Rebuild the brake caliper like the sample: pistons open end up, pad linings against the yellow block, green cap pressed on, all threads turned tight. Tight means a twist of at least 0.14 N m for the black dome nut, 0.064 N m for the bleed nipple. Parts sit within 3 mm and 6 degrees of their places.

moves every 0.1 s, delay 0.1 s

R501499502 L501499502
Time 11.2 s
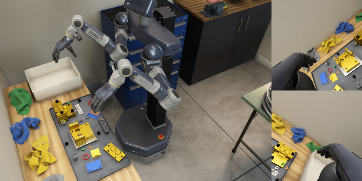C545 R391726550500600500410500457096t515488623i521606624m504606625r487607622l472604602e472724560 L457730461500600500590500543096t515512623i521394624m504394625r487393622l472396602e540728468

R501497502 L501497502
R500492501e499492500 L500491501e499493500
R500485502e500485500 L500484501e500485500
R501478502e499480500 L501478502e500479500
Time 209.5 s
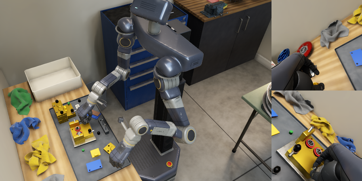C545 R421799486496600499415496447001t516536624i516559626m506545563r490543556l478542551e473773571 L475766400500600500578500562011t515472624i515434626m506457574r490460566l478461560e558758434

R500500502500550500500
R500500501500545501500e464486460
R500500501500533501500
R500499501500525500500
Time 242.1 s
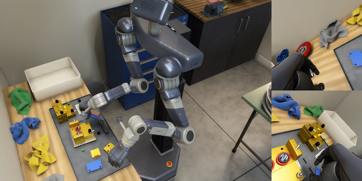C545 R421791493496600503416495554012t515528625i515566626m506544574r490540566l479539560e502762529 L473768402500600500578500563011t515472624i515434626m506457574r490460566l478461560e557759434

R499500510500466500500 L465523530499497501500
R499499510500466499500e478519554 L461525532499497501500
R500500510500466499500e467516559 L460526533499496501500
R501500509500465499500e465510558 L460526534499496501500
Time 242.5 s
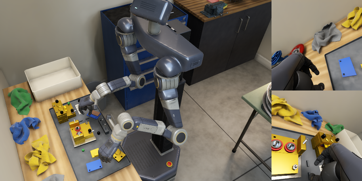C545 R420791497495600501400495504012t515528625i515566626m506544574r490540566l479539560e497771551 L458778414499600499575502566011t515472624i515434626m506457574r490460566l478461560e548764438

R501501509500465499500 L460526534499496501500
R501501510500466499500 L461526533499496501500e468501498
R501501510500466499500 L461526533499497502500e466498497
R501501509500465498500 L462525533499497502500e463496498
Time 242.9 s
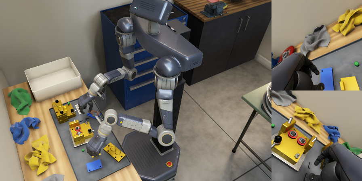C545 R420792501496600499412496453012t515528625i515566626m506544574r490540566l479539560e485774574 L440790429498600497571503571011t515472624i515434626m506457574r490460567l478461560e534765438

R500501509500465499500 L465523530500497501500e463495500
R499500509500466499500 L470520525500497501500e467495502
R500501509501470499500e526504440 L480513517e477496502
R504502506501474500500e525499424 L490507510500499501500e487497501
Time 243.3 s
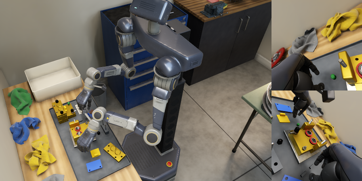C545 R419792505499600498448498415012t515528625i515566626m506544574r490540566l479539560e485773575 L424801442497600496567504574011t515472624i515434626m506457574r490460567l478461560e518763438

R503500505501474500500 L495504506
R502500506501470500500 L497502504
R499500509500467501500
R499501510500465500500 L500499501
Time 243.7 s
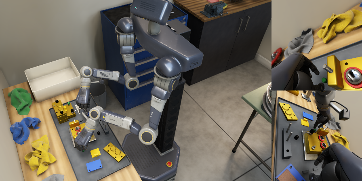C545 R420792508500600498487498401012t515528625i515566626m506544574r490540566l479539560e488772547 L421803445497600496566505575011t515472624i515434626m506457574r490460567l478461560e513763439

R499500509501467500500
R500499507501477501500e477496492
R499498504500485501500e483502512
R500499504500488500500e483506527
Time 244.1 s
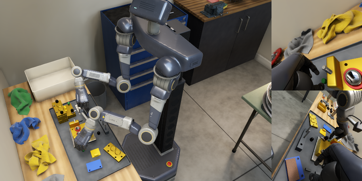C545 R420793511500600499533499406012t515528625i515566626m506544574r490540566l479539560e477769539 L420803445497600496566505575011t515472624i515434626m506457574r490460567l478461560e513763438

R501501504501489500500e483506531
R502501503500490500500e483504529
R502500502500489500500e483502526
R501500503500487500500e481500525
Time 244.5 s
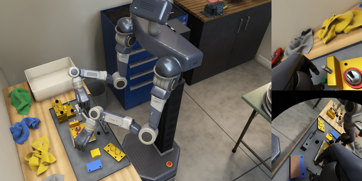C545 R419792512500600499549499413012t515528625i515566626m506544574r490540566l479539560e470771551 L420803445497600496566505575011t515472624i515434626m506457574r490460567l478461560e514762439

R501500503500486500500e479497524
R501501504500486500500e479496523
R501501504500486500500e480495520
R501501504500484500500e478493519
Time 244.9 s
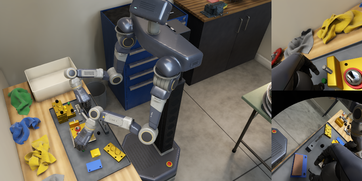C545 R419793513500600499566499425012t515528625i515566626m506544574r490540566l479539560e461770562 L420803445497600496566505575011t515472624i515434626m506457574r490460567l478461560e514763438

R501504505500478500500e474489520
R501508507500476500500e473486519
R501511506500482500500e481490513
R501511503500490500500e491495506
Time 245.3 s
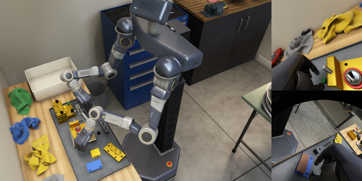C545 R419795516500600500586500449012t515528625i515566626m506544574r490540566l479539560e451766571 L420803445497600496566505575011t515472624i515434626m506457574r490460567l478461560e514762438

R501506501
hold
hold
hold
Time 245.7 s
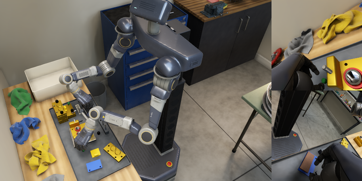C545 R419798517500600500590499456012t515528625i515566626m506544574r490540566l479539560e449765572 L420803445497600496566505575011t515472624i515434626m506457574r490460567l478461560e514762439

hold
hold
R502499499
hold
R501499499
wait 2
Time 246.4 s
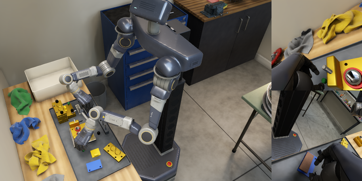C545 R420798516500600500590499456012t515528625i515566626m506544574r490540566l479539560e449765572 L420803445497600496566505575011t515472624i515434626m506457574r490460567l478461560e514763439

L501504499
L501509499
L501512499
L501513500
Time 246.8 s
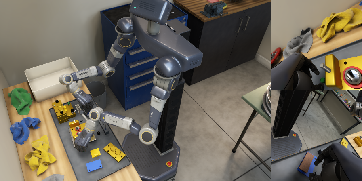C545 R419798516500600500590499456012t515528625i515566626m506544574r490540566l479539560e449765572 L420806445497600496566505575011t515472624i515434626m506457574r490460567l478461560e514763439

L501510500
L501506500
L501503500
hold
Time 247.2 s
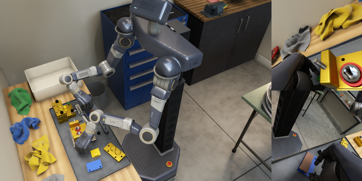C545 R419798516500600500590499456012t515528625i515566626m506544574r490540566l479539560e449765572 L420810444497600496566505575011t515472624i515434626m506457574r490460567l478461560e515764440

hold
Rt500492500i500508500 Lt500495500i500506500
Rt500489500i500510500
Lt500495500i501507500
Lt500495500i501507500
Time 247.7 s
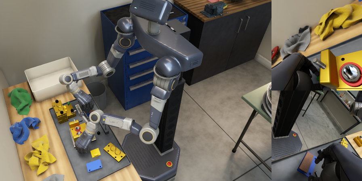C545 R419798516500600500590499456023t515521625i515573626m506544574r490540566l479539560e449765572 L420810445497600497566505575005t515468625i515439626m506457574r490460567l478461560e515764440

Lt500495500i501507500
Ri500501500 Lt500498499i500503499
Lt500494498i501507497m500500499r500500498l501500499
Lt501489496i502511495m500500497r500500497l501500497
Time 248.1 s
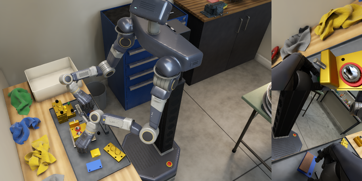C545 R419798516500600500590499456028t515517625i515576626m506544574r490540566l479539560e449765572 L420810444497600496566505575003t515468625i516442626m506457574r490460566l478461560e515764440

L501496500t501491497i502508497
R501501500e497498503 L501490500t501494498i501504498m500500497r500500497
Re496498504 L501481501i500504499m500500497r500500497l500500498
R501500501 L501473501m500500497l500500498
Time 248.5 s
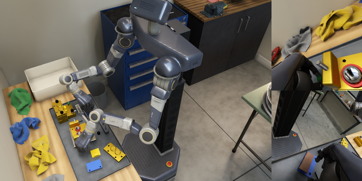C545 R419798516500600500590500456028t515517625i515576626m506544574r490540566l479539560e448765573 L420807444497600496566505575002t515467624i517443625m506457571r490460563l479461557e515764440

R501499501500499500500 L501468503499502500500m500500497r500499498l500500498
L501466505499503500500e491491491
L501466507500504500500e490490490
L501467510500506500500i501506498r500499499l500499499e491492492
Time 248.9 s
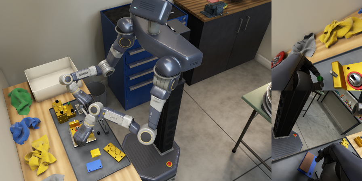C545 R419798516500600500590499457028t515517625i515576626m506544574r490540566l479539560e448764573 L420793446496600496568506573002t515467624i516442626m507456568r490459561l479461555e512761437

L501469516500510500500e491493493
L501472524500515500500e492493494
L502482535500521500500e495495496
L502495546500528500500
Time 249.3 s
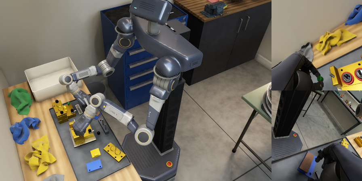C545 R419798516501600500590499457028t515517625i515576626m506544574r490540566l479539560e448764573 L420780455495600496581506558002t515467624i516443626m507456568r490458560l479460554e508758434

L502506551501531500500
L502512550501531500500t500494499i501506498m500499499r500500499
L502516543500527500500t500492498i501507497m500499498l500500499e500500500
L502518533500521500500t500491498i501508497m500500497r500499498l500499498e500499499
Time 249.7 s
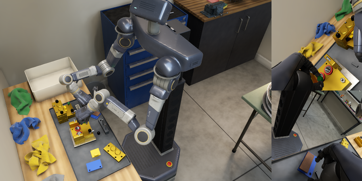C545 R419798516500600500590499457028t515517625i515576626m506544574r490540566l479539560e448764573 L421784476495600499599505516003t515467624i516443625m507456567r490458560l479460554e509758434

L501518522501514500500t501490497i501509497m500500497r499499498
L501517513501508500500t502489497i502510497m500500497r499499498l500499498
L501512505t502490497i502509497m500499498r500499498
L501505501t501494498i501506498
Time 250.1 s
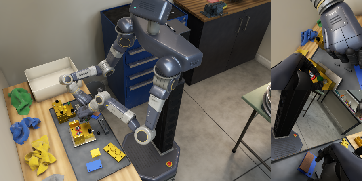C545 R419798516501600500590499457028t515517625i515576626m506544574r490540566l479539560e448764573 L421791485495600500600505497002t515467624i516443625m507455564r490458557l478459552e509759435

Lt500495499i500504499m500500501r500500501l501500501
Lm500501502r500501502l501501502
Lt501495499m500501503
hold
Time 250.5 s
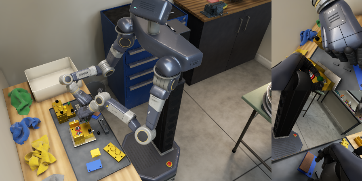C545 R419798516501600500590499457028t515517625i515576626m506544574r490540566l479539560e448764573 L421792485495600500600505497003t515467624i516442626m507456565r490458558l479459553e510759435

hold
hold
L502499500
hold
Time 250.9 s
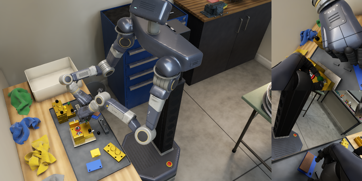C545 R419798516501600500590499457028t515517625i515576626m506544574r490540566l479539560e448764573 L421792485495600500600505498003t516467624i516442626m507456566r490458559l479459553e510759435

L501499500
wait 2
L500502499500500498500
L499504499500500497500
L499506500500501498500
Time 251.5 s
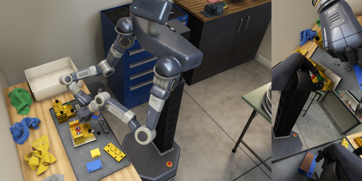C545 R419798516500600500590499457028t515517625i515576626m506544574r490540566l479539560e448764573 L421792485496600500600504498003t516467624i516442626m507456566r490458559l479459553e509759435

L500507500
L501507500
L502505500
L501503500t500495499i501506498r500500501l500500501
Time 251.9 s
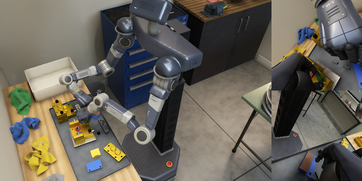C545 R419798516500600500590499457028t515517625i515576626m506544574r490540566l479539560e448764573 L421795485498600500600502497002t516467624i516442626m507456566r490458559l479459553e509759436

hold
hold
hold
L501500500t500490497i501509497m500500501
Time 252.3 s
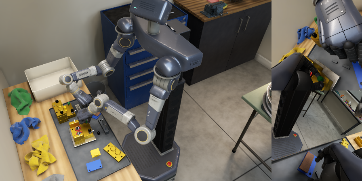C545 R419798516501600500590499457028t515517625i515576626m506544574r490540566l479539560e448764573 L421796485498600500600502497002t515467625i516443625m507456566r490458560l478459554e509759436

L501501500t501484494i502515494m499500500r500500499l500500499
L501503500t502482493i503517493m500500498r500500498l500499498
L501504500t502482494i503517493r500499497
L501505501t503481493i504518492m500500497l500499498
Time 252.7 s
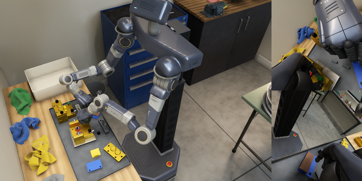C545 R419798516500600500590499457028t515517625i515576626m506544574r490540566l479539560e448764573 L421797485498600500600502497001t515466624i516444625m506456566r490458559l478459553e510759436

L502507501t503477491i504522490m500499498
L502508503501500499500t506475489i503524488
L503508504t510477490i499528485
Lt508480490i503528483r499500499
